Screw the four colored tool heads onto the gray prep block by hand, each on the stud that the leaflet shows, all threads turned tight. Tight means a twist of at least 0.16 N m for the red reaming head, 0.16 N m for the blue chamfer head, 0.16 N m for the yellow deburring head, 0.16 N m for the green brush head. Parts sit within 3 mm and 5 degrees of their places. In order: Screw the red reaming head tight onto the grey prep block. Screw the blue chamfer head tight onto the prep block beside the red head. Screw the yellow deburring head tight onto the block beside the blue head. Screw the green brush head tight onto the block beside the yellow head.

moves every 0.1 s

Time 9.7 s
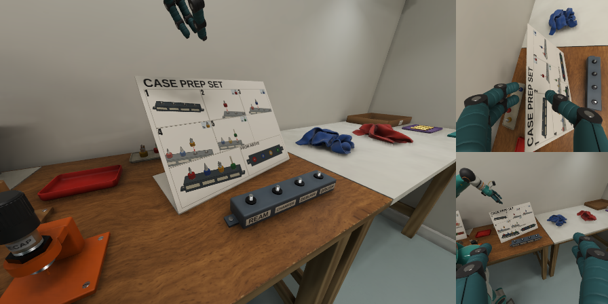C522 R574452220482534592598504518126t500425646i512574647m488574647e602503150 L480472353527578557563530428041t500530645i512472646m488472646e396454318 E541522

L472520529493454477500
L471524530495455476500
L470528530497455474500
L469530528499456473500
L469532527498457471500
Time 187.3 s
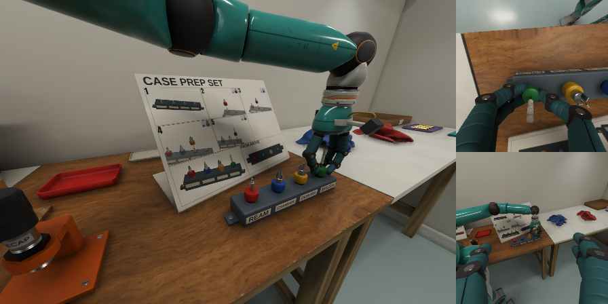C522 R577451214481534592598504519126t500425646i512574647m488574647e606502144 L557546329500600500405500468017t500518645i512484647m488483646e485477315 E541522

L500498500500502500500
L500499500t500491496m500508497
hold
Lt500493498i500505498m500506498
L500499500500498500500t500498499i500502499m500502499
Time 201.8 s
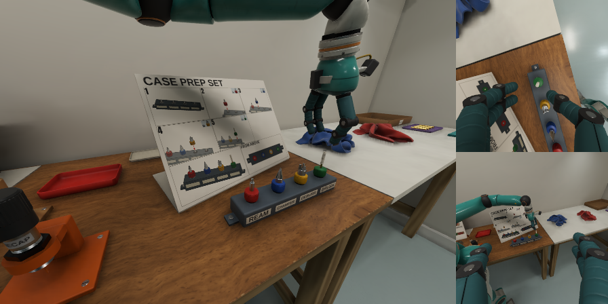C522 R574451220482534592598504518126t500425646i512574647m488574647e602502150 L553522337521596518512516402045t500532645i512469647m488469647e468464329 E541522

L484467504515505484500
L478459505508496488500
L474454507502487491500
L472454507504488489500
L472458506509492486500
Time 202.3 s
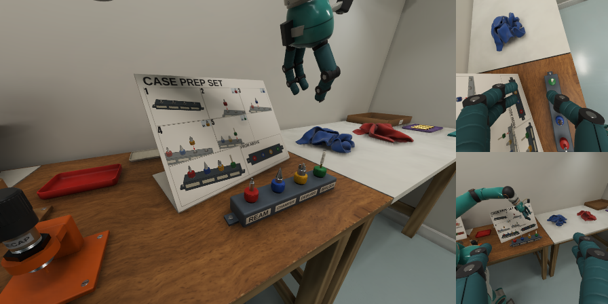C522 R574451220482534592598504518126t500425646i512574647m488574647e602502150 L541498341540584537528527408046t500532645i512469647m488469647e446455332 E541522

L474463504511495485500
L479470503509497487500
L488483502505499492500
hold
hold
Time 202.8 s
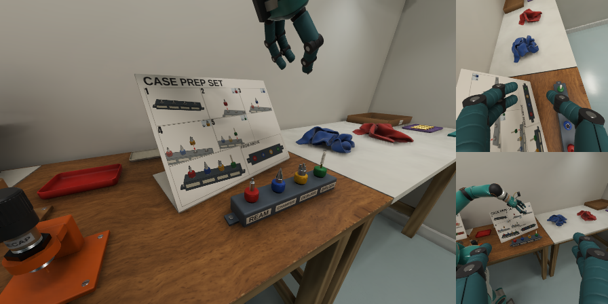C522 R574451220482534592598504518126t500425646i512574647m488574647e602502150 L534488343551572547536532412046t500532645i512469647m488469647e431451331 E541522

hold
hold
hold
hold
L500500500
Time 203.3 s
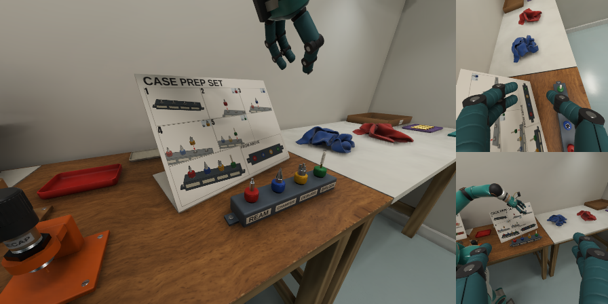C522 R574451220482534592598504518126t500425646i512574647m488574647e602502150 L534488342550573547536532412046t500532645i512469647m488469647e432451331 E541522

hold
hold
hold
hold
hold
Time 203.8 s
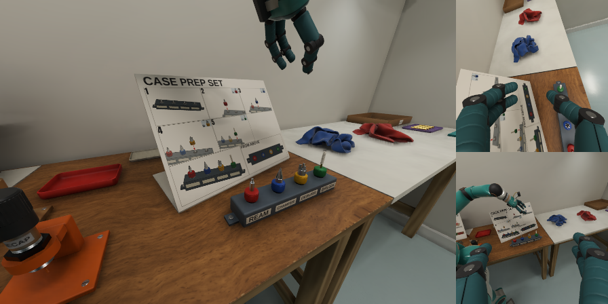C522 R574451220482534592598504518126t500425646i512574647m488574647e602502150 L534488342550573547536532412046t500532645i512469647m488469647e431451331 E541522

done
